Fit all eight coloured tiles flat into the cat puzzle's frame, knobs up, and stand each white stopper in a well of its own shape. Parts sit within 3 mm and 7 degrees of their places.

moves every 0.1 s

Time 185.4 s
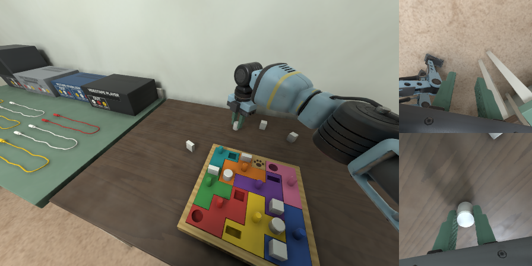C540 R542592369501600500555500416024e572541299 L374569228502600501469500595031e376535153 E497540

hold
hold
R499488499
R498476496
R493470486
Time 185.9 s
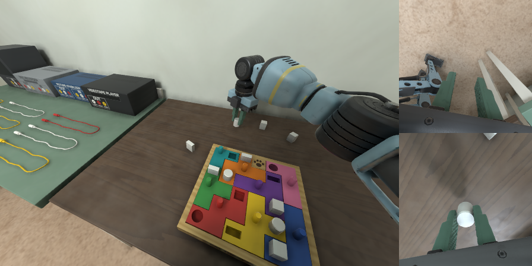C540 R541585368501600501554500416024e573539298 L374569228502600501469500595031e376535153 E497540

R489471475e521486496
R484476464e525489495
R481484455e524493495
R478490452499500500500
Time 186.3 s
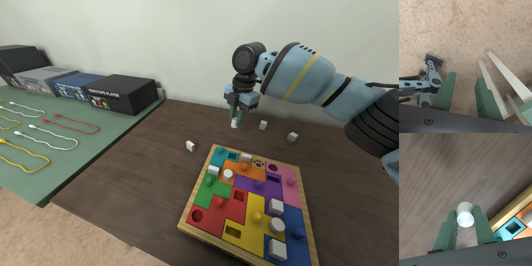C540 R534576354501600501554501416024e583534296 L374569228502600501469500595031e376536153 E497540

R477497451
R477500451
R477500451e507499498
R477500451
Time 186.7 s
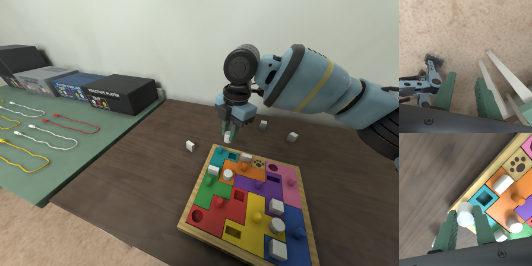C540 R522575330500600501555501416024e589534294 L374569228502600501469500595031e376535153 E497540

R477500451
R477501451499500500500
R476502451
R476501451
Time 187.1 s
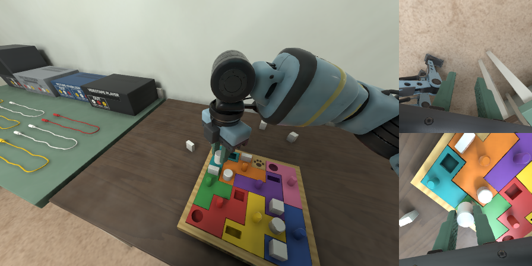C540 R512574309500600501554501416024e587534295 L374569228502600501469500595031e376535153 E497540

R476502450e483496504
R477503451e480494504
R477505452e477495504
R480509458e476499504
